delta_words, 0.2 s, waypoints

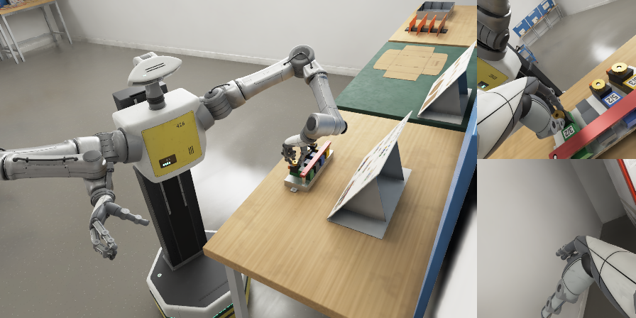R -351 634 618, 84 31 -44, -41 -17 -90, 104, tips 9 -10 133, 25 112 135, 7 113 135, -11 113 131. L 139 840 1145, 0 100 -1, 78 0 -62, 16, tips 16 -36 133, 26 -66 134, 6 -70 135, -11 -43 65. Base. Camera 935, -6 57 82, 99 11 0

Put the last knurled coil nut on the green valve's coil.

R away 1 tipaway 0 L left 1 cw 53 close 14t500487496i498506498m501509497r500499497 B500500500
